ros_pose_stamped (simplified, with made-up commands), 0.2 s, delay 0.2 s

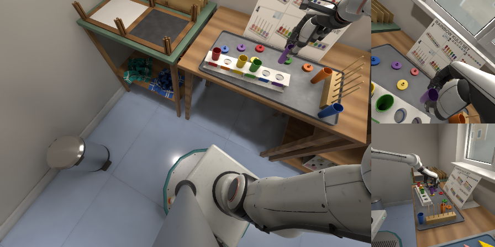R 643 163 140, 2 0 -100, 96 29 2, 29, tips 21 41 176, 34 91 178, 8 91 178, -14 59 82, -31 59 74. Base. Camera -15 192 550, 28 23 -93, 63 -78 0
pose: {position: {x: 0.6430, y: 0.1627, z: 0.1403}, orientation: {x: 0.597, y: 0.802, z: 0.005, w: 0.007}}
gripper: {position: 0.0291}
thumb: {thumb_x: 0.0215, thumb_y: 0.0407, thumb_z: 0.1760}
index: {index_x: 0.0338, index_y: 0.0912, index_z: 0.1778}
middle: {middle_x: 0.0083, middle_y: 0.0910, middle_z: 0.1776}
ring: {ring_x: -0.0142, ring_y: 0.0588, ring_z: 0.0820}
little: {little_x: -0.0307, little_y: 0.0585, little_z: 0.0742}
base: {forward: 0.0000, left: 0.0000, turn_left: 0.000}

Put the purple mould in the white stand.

pose: {position: {x: 0.5905, y: 0.1248, z: 0.1318}, orientation: {x: 0.597, y: 0.802, z: 0.001, w: 0.004}}
gripper: {position: 0.0141}
thumb: {thumb_x: 0.0225, thumb_y: 0.0511, thumb_z: 0.1734}
index: {index_x: 0.0328, index_y: 0.0857, index_z: 0.1763}
middle: {middle_x: 0.0084, middle_y: 0.0855, middle_z: 0.1756}
ring: {ring_x: -0.0144, ring_y: 0.0612, ring_z: 0.0793}
little: {little_x: -0.0303, little_y: 0.0588, little_z: 0.0733}
base: {forward: -0.0001, left: 0.0001, turn_left: 0.000}
